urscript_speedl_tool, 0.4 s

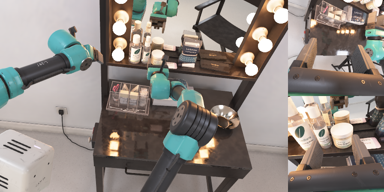R 150 800 947, -2 7 100, 100 -1 2, 62. L -137 684 788, 36 77 53, 92 -39 -5, 74. Camera 1173, 8 74 67, 99 -11 0

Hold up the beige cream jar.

speedl(in_tool([-0.017, 0.006, 0.016, 0.00, 0.00, 0.00]), a=5) # right
rq_move(87) # right
speedl(in_tool([0.000, 0.000, 0.000, 0.00, 0.00, 0.00]), a=5) # left
rq_move(54) # left
